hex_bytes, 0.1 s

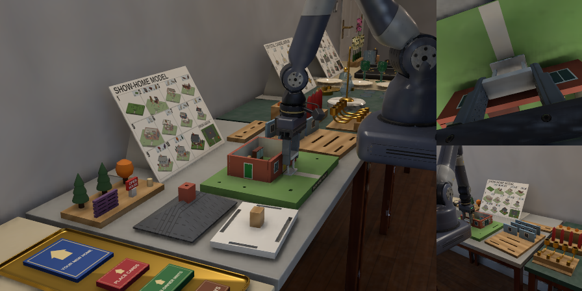R 196 441 1270, -1 100 0, -48 0 -88, 55. Base. Camera 509, 0 30 95, 100 1 0

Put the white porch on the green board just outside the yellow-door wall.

7FF7F78078008008005F6800800800
